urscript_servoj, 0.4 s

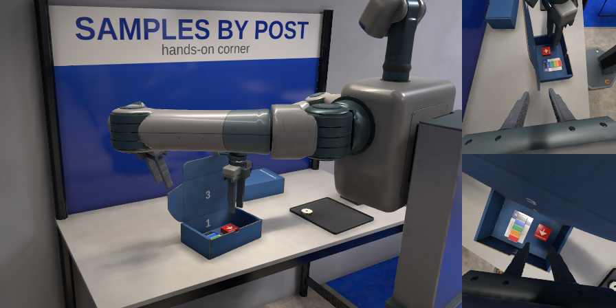R joints 80 13 -102 88 80 -75 60, 600 7 919, 1 1 -100, 28 -96 -1, 48. L joints 88 46 -95 82 108 -69 -58, 688 257 1051, 2 -38 -92, -100 0 -2, 50. Torso joints 836. Base. Camera -474 1025 1589, 70 -65 -30, -67 -74 3
servoj([1.3960, 0.2288, -1.7803, 1.5279, 1.3978, -1.3046, 1.0529]) # right
rq_move(160) # right
servoj([1.5301, 0.8053, -1.6598, 1.4386, 1.8770, -1.2120, -1.0125]) # left
rq_move(155) # left
set_torso([0.836])
set_base([0.000, 0.000, 0.0000])

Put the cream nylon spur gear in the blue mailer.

servoj([1.4366, 0.4693, -1.8266, 1.6877, 1.4031, -1.2648, 0.6093]) # right
rq_move(145) # right
servoj([1.5303, 0.8063, -1.6597, 1.4385, 1.8772, -1.2125, -1.0133]) # left
set_base([0.000, 0.000, -0.0001])
